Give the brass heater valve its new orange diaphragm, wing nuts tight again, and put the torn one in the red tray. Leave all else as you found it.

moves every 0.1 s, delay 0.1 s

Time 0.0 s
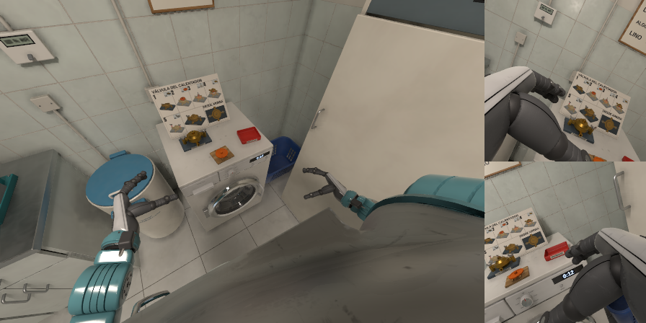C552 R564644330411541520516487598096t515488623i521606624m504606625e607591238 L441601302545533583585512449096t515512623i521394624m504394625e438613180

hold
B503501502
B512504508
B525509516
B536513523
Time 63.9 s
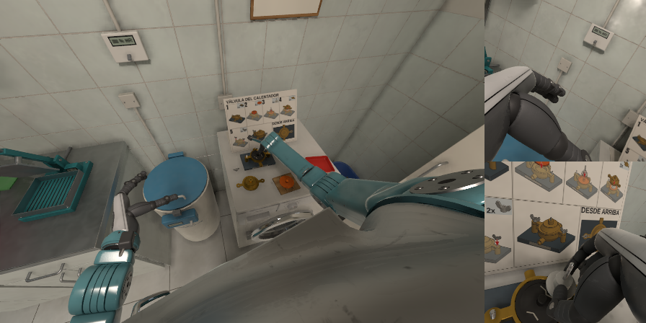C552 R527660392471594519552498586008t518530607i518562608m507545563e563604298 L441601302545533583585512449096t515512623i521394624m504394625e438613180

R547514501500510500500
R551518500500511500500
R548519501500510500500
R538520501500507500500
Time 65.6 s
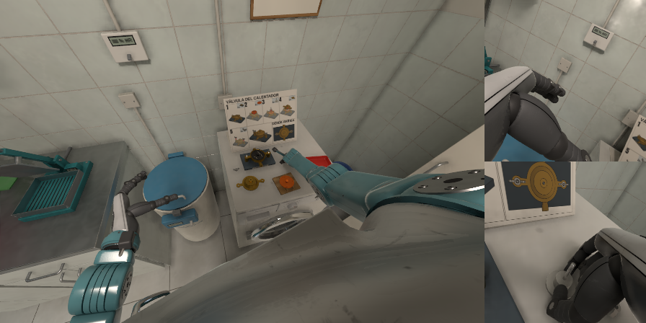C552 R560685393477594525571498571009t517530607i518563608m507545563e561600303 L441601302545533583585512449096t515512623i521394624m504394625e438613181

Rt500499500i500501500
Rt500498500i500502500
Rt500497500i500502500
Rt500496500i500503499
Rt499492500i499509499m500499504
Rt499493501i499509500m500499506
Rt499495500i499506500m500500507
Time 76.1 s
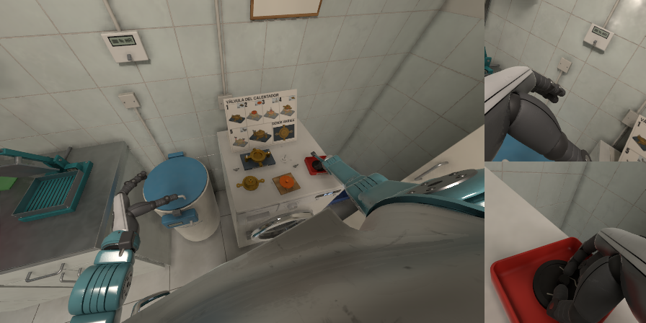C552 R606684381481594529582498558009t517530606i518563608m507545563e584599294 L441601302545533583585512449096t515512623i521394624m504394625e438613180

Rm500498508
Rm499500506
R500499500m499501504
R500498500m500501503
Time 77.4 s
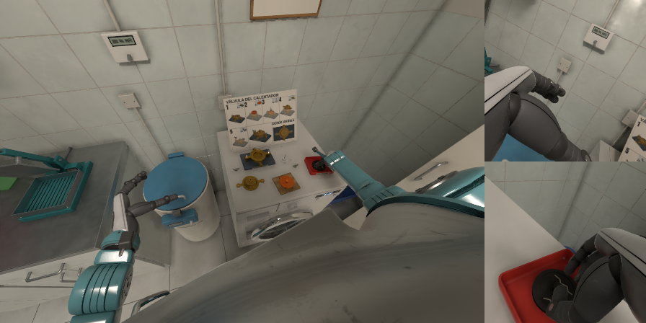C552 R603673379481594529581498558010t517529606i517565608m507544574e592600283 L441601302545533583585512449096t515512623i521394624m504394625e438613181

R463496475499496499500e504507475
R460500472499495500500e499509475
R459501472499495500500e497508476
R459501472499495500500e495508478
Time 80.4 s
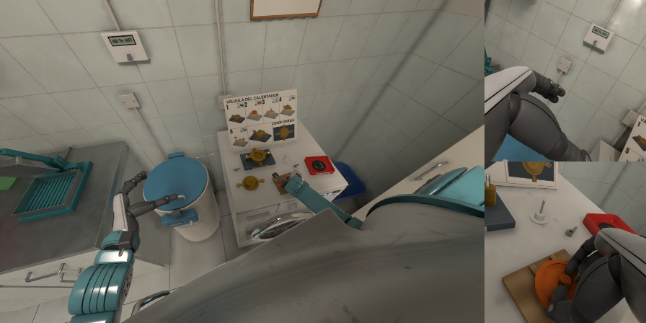C552 R556680353479595523569498572010t517529606i518564607m507544574e582611263 L441601302545533583585512449096t515512623i521394624m504394625e438613180

Rt500503500i500496500
Rt500503500i500496500
Rt500503500i500495500
Rt500503500i500495500
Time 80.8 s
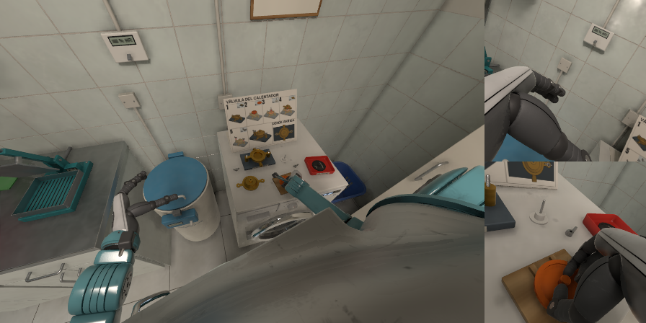C552 R556680353479595523569498572005t517532606i518560608m507544574e582611263 L441601302545533583585512449096t515512623i521394624m504394625e438613180

Rt500499500i500499500
Rt500501499i500499499m500500499
Rt501503497i501497497m500500497
Rt501505497i501496497
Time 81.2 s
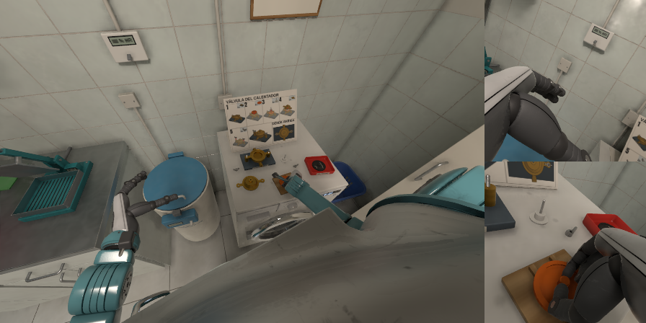C552 R556680353479595523569498572004t517532606i518558608m507544573e582611263 L441601302545533583585512449096t515512623i521394624m504394625e438613180

Rm500500497
Rt500505499i501494498m500500497
Rm500500497
Rm500500497
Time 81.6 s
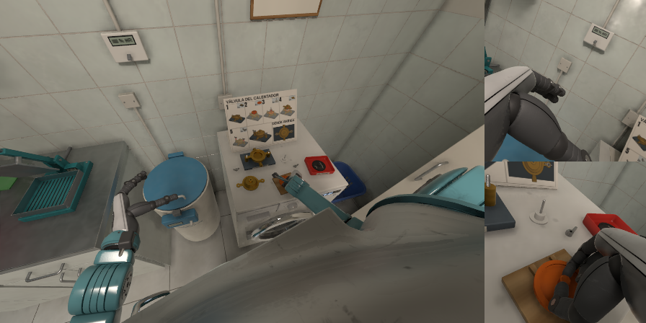C552 R556680353479595523569498572003t518534606i519558608m507544569e582611263 L441601302545533583585512449096t515512623i521394624m504394625e438613180

hold
R499494501m500500497
R497483503500499500500
R491477511500498500500m500500497
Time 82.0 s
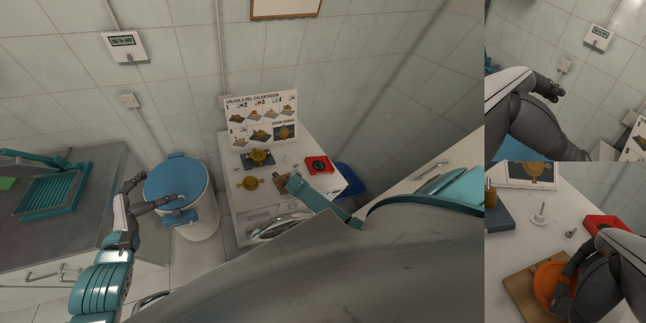C552 R555678353479595523569498572003t518534606i519558608m507544566e582611263 L441601302545533583585512449096t515512623i521394624m504394625e438613180

R482479522500496499500e496498522
R473483532500494500500
R468487537499493500500m500501499
R466488538499492500500
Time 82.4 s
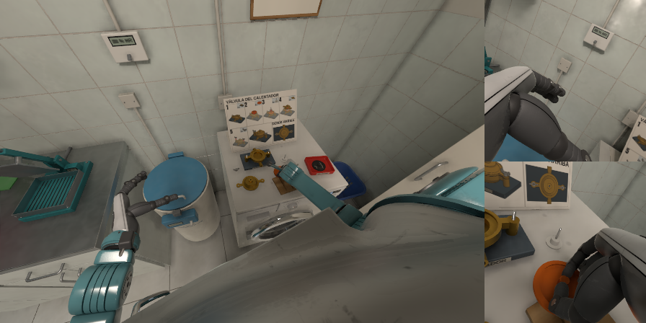C552 R546670364477595521564498577003t518534606i519558608m507544564e580610271 L441601302545533583585512449096t515512623i521394624m504394625e438613180

R466488538500492500500
R467489539501492500500
R466489539500492500500
R469493535500493500500
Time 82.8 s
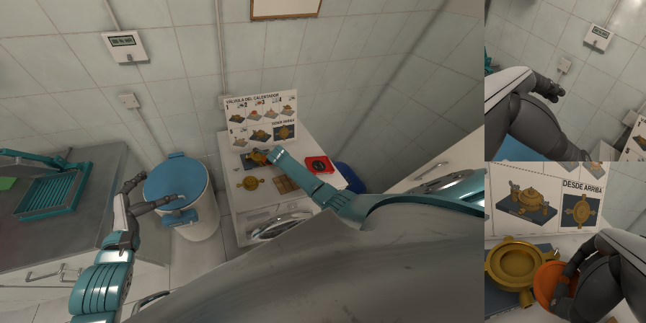C552 R530665382475595517553499585003t518534606i519558608m507545563e565607290 L441601302545533583585512449096t515512623i521394624m504394625e438613181

R476500528500495500500
R483509518500497501500
R492515509501498501500
R497514503
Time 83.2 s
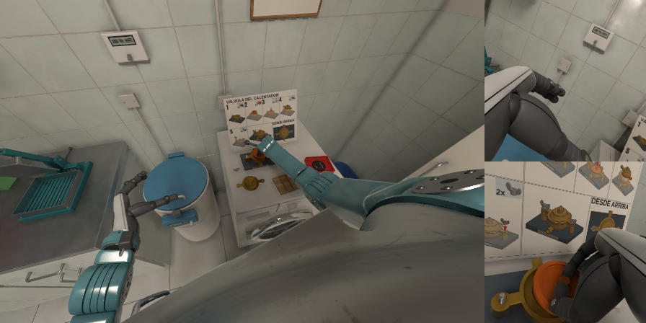C552 R522667391474595516549499587003t518534606i519558608m507545563e557604298 L441601302545533583585512449096t515512623i521394624m504394625e438613180

R499507500
hold
hold
hold
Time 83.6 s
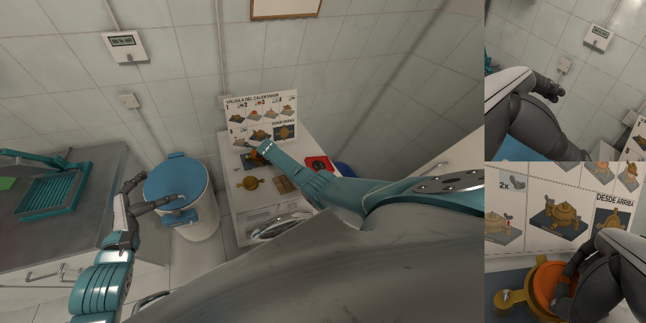C552 R522670391474595516548498588003t518534606i519558608m507545563e555603299 L441601302545533583585512449096t515512623i521394624m504394625e438613180

hold
R499505502501500499500
R498509503502501498500
R498509502
R499508501500500499500
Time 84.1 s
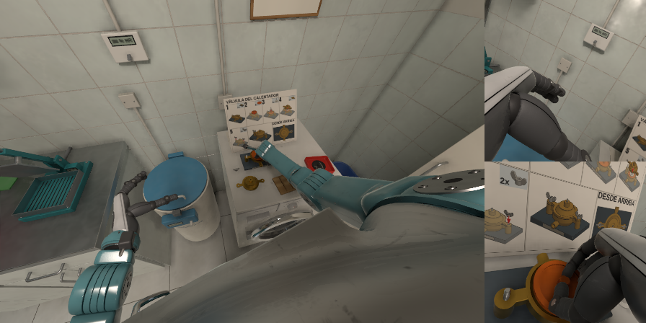C552 R521672392475595518549496587003t518534606i519558608m507545563e553603300 L441601302545533583585512449096t515512623i521394624m504394625e438613180

R500505500
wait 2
Rt500504498i500496498
Rt500501499i500498499
Rt500499500i500501500
Rt500498500
Rt500497500i500502500
Rt500497500i500503500
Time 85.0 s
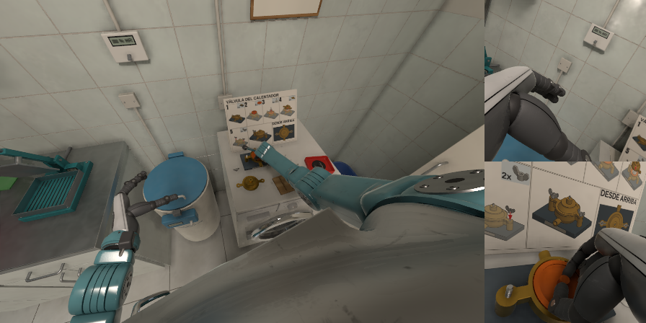C552 R521674392476595518549496587005t518532606i518559608m507545563e551602301 L441601302545533583585512449096t515512623i521394624m504394625e438613181

Rt499494501i499507500m500500502
Rt499490500i499511500m500499505
Rt498489501i498511500m500498507
Rt499489501m500499507
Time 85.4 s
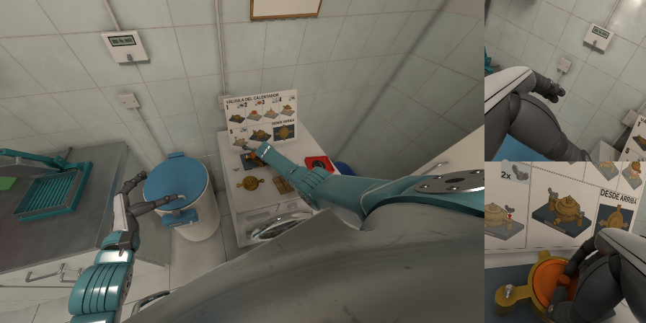C552 R521674392476595518549496587017t517524606i517568608m507544566e551602301 L441601302545533583585512449096t515512623i521394624m504394625e438613181

Rt499492500m500500506
hold
hold
Rt500497499
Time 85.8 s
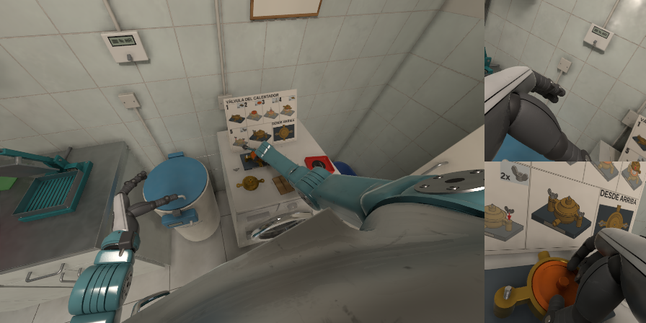C552 R522674392476595518549496587027t517517607i516573608m507544574e551602301 L441601302545533583585512449096t515512623i521394624m504394625e438613180

R500500499
Rt500498499
Rt500498499
R499500499t500499499
hold
Rt501499499
Rt501499499
hold
Rt500500499
hold
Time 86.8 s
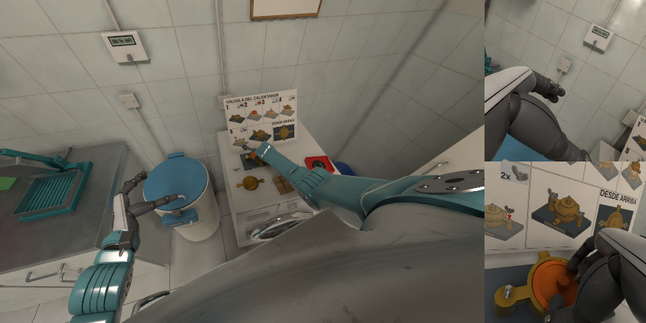C552 R521674392476595518549496587026t517518606i516573608m507544574e551602300 L441601302545533583585512449096t515512623i521394624m504394625e438613180

hold
R502487500t500501500
R505476500500501500500e519503495
R514476498500503501500
R523483497500504501500t499501500
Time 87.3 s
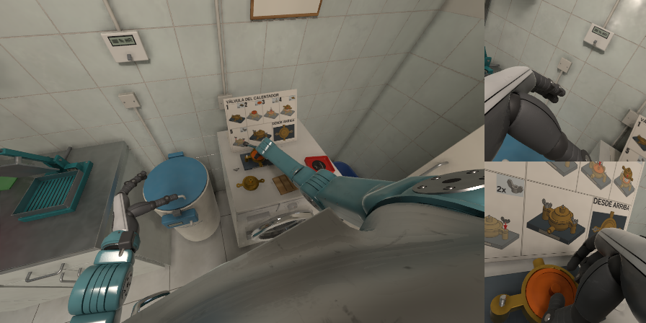C552 R524666392476595518550496586025t517519606i516573608m507544574e557603299 L441601302545533583585512449096t515512623i521394624m504394625e438613181

R535494495500506501500
R544504494500508502500
R550510493500510502500
R551511493501510502500
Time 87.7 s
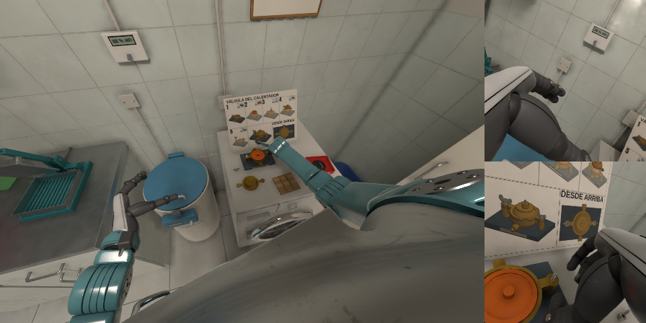C552 R539665390476595521558497581024t516520606i516573608m507544574e565605295 L441601302545533583585512449096t515512623i521394624m504394625e438613181

R551511493501510501500
R547511493500509501500
R535513495500507501500
R520514497500504501500
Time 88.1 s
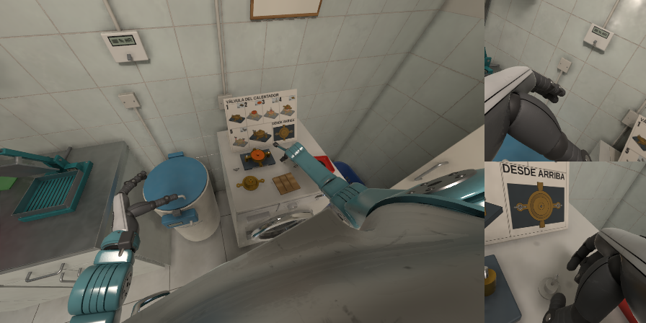C552 R560670387477594524569498572024t516520606i516573608m507544574e574605290 L441601302545533583585512449096t515512623i521394624m504394625e438613181

R508509499
R502503500
hold
hold
R495507509
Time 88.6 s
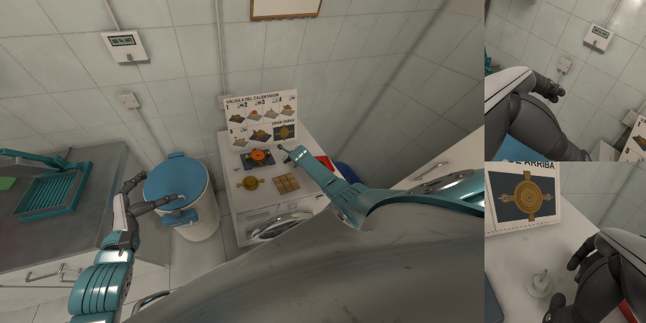C552 R563673386477594525571499571024t516520606i516573608m507544574e575605290 L441601302545533583585512449096t515512623i521394624m504394625e438613181

R490514517
R490516516
R494516510
R497517504501501499500
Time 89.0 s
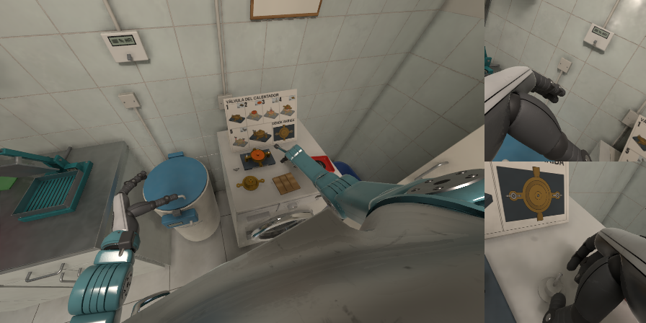C552 R560678391477594525571499571024t516520606i516573608m507544574e568603296 L441601302545533583585512449096t515512623i521394624m504394625e438613180

R499515501
R499510500500500500500
hold
hold
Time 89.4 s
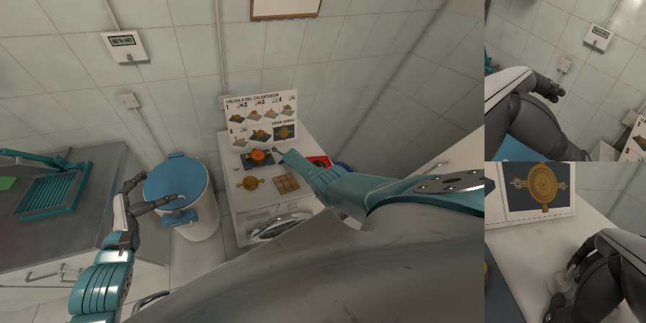C552 R560684393477594526571498570024t516520606i516573608m507544574e561601302 L441601302545533583585512449096t515512623i521394624m504394625e438613180

hold
Rt501504501i501495500
hold
Rt501503500i501495500
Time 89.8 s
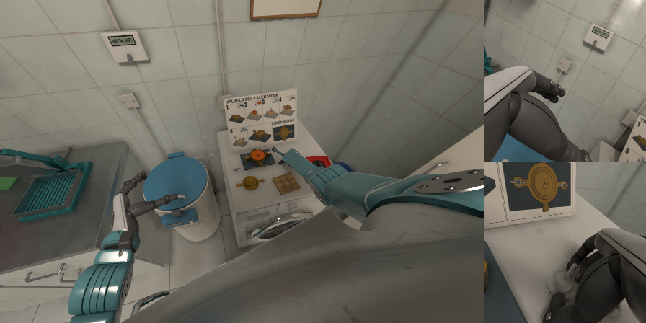C552 R559684393477594526571498570021t517522607i517571608m507544574e561601302 L441601302545533583585512449096t515512623i521394624m504394625e438613181

Rt500503500i500495500
Ri500495500
Rt500503500i500495500
Rt501503500i501495500
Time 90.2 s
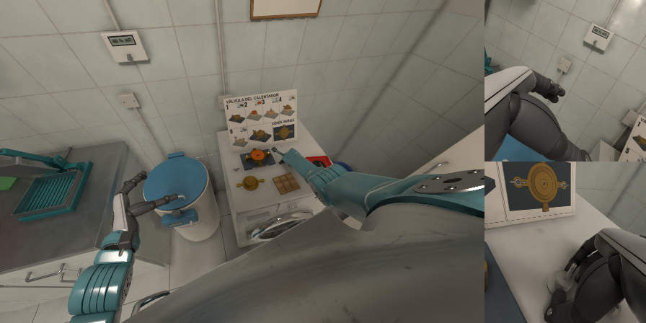C552 R559684393477594526571498570013t517526607i518564608m507544574e561601302 L441601302545533583585512449096t515512623i521394624m504394625e438613181

Rt501504500i501495500
Ri501495500
Rt499500499i500498499
Rt499502498i500497497m500500498
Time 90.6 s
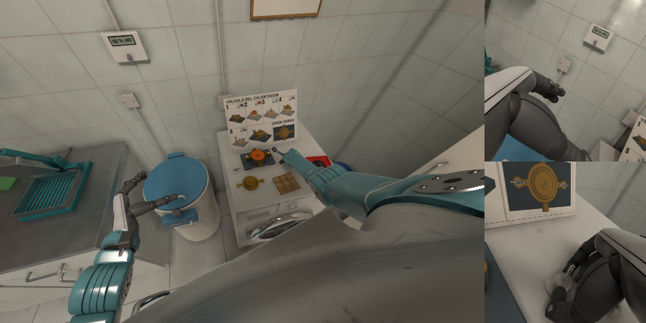C552 R559684393477594526571498570010t518528607i518561609m507544574e561601302 L441601302545533583585512449096t515512623i521394624m504394625e438613181

Rt500505497i501495496m500500497
Rm500500497
Rt501505498i501494498m500500497
Rm500500497
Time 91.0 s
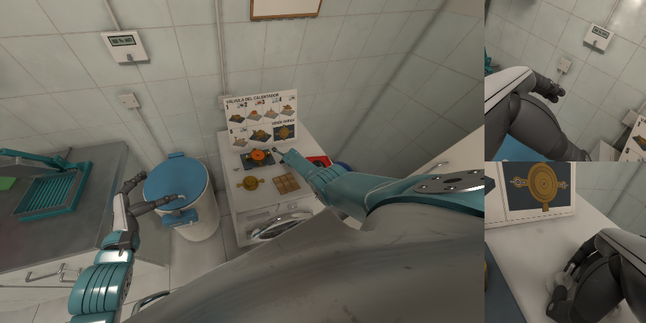C552 R560684393477594526571498570008t518529607i518562608m507544570e561601302 L441601302545533583585512449096t515512623i521394624m504394625e438613181

Rt500504498m500500497
hold
R500493500i501493497m500500497
R499480500
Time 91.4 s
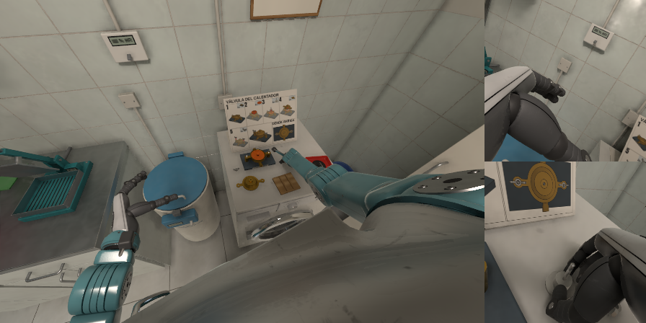C552 R559684393477594526571498570008t518530607i518562608m507544567e561601302 L441601302545533583585512449096t515512623i521394624m504394625e438613180

R495471500500499500500m500500497e523506484
R488468499500497500500
R478470498500495500500
R467473498500493500500m500501498
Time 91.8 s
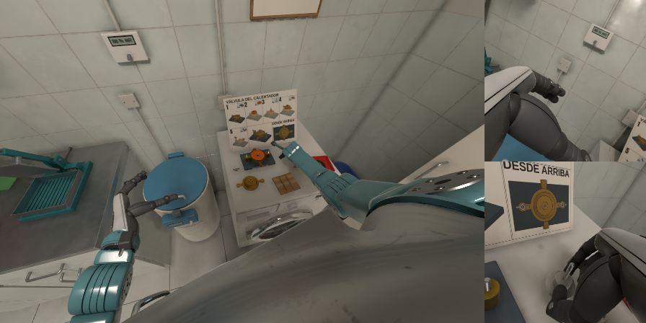C552 R556672392477594525569498572008t518530607i518562608m507544564e568603296 L441601302545533583585512449096t515512623i521394624m504394625e438613181

R459477498500491500500
R454480498500490501500
R454482498499489501500
R455485498499490500500
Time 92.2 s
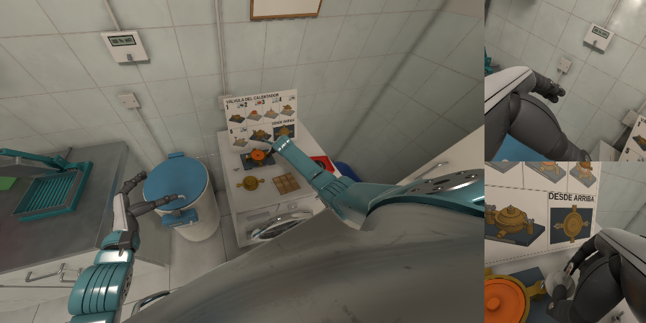C552 R538662391473594522559498581008t518530607i518562608m507545562e567605295 L441601302545533583585512449096t515512623i521394624m504394625e438613181

R463493498500492500500
R473503499500494500500
R485513499500496500500
R493518500
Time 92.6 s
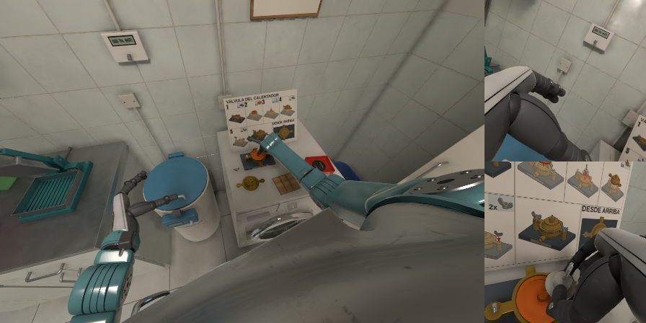C552 R524661390472594518550498587008t518530607i518562608m507545562e561605296 L441601302545533583585512449096t515512623i521394624m504394625e438613181

R498516500
R499508499
R500502499
hold
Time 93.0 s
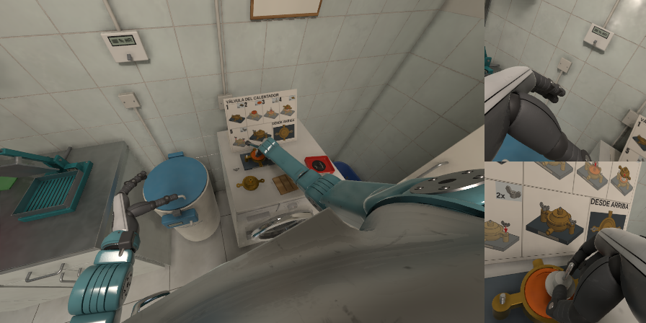C552 R523666390471594518549498587008t518530607i518562608m507545562e558605297 L441601302545533583585512449096t515512623i521394624m504394625e438613180

hold
R499505504
R497510506
R497511504
R499510501
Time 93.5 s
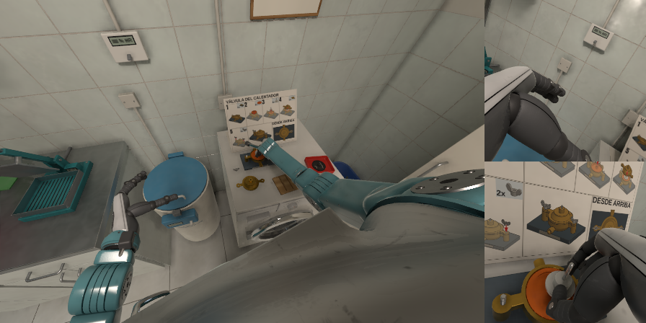C552 R522668392471594518549498587008t518530607i518562608m507545562e556604298 L441601302545533583585512449096t515512623i521394624m504394625e438613181

R500509500
R500509500
R500509500
hold
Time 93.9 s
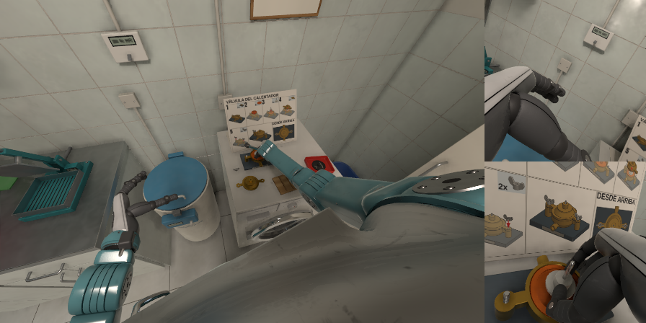C552 R521671392471594519549498587008t518530607i518562608m507545562e554603300 L441601302545533583585512449096t515512623i521394624m504394625e438613181

hold
hold
Rt499503498i501494497
R500500500t499501499i500498499
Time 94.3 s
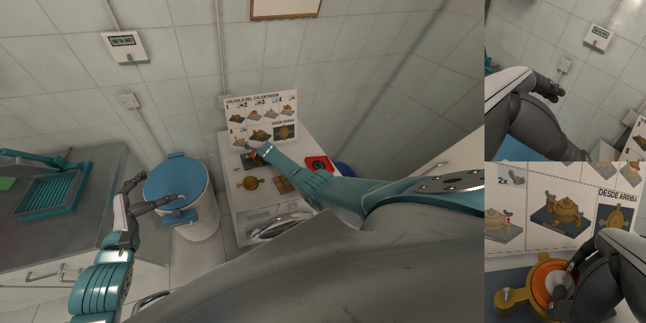C552 R522673392471594518549498587008t518530607i518562608m507545562e553603299 L441601302545533583585512449096t515512623i521394624m504394625e438613181

Rt500499500i500501500
Rt500498500i500501500
Rt500497500i500502500
Rt500497500i500502500
Rt499495500i499507500m500500502
Rt499491501i499510500m500499506
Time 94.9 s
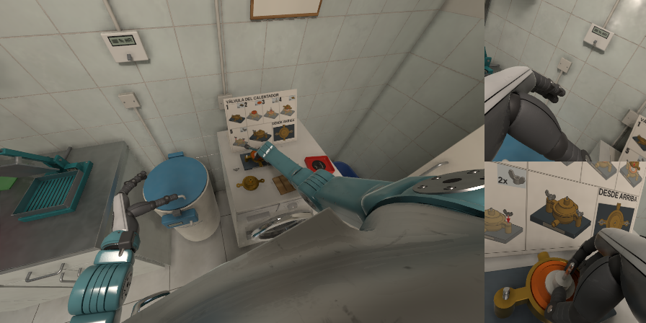C552 R522673392471594518549498587015t518525607i517566608m507545563e553603299 L441601302545533583585512449096t515512623i521394624m504394625e438613180

Rt499494500i499508499m500499509
Rm500499507
Rm499500505
Rm499500503
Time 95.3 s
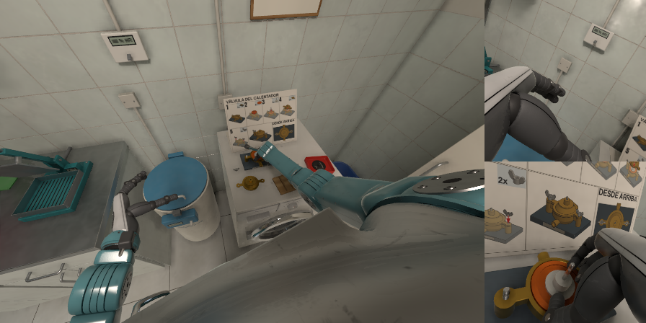C552 R522673392471594518549498587024t517519607i517574607m507543571e553603299 L441601302545533583585512449096t515512623i521394624m504394625e438613181

hold
R500499500
R500498500m500500501
hold
hold
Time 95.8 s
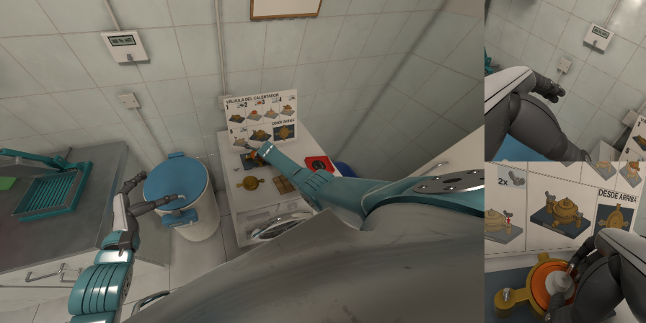C552 R522672392471594518549498587024t517520607i517574607m506543574e553603299 L441601302545533583585512449096t515512623i521394624m504394625e438613181

hold
R500486500e510500499
R500472500
R500468496
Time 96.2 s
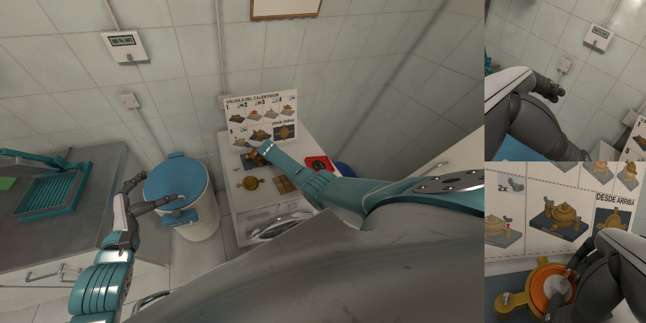C552 R522668392471594519549498587024t517520607i517574607m506543574e555603299 L441601302545533583585512449096t515512623i521394624m504394625e438613180

R499471491
R496481481
R494492472
R493505463499500499500
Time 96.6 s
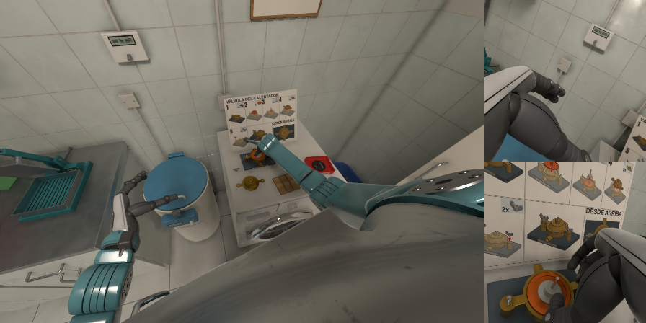C552 R520658384471594518549498587024t517520607i517574607m506543574e563607292 L441601302545533583585512449096t515512623i521394624m504394625e438613180

R491514456499501499500
R490518452e506513468
R490518451499501500500
R491518453499501499500
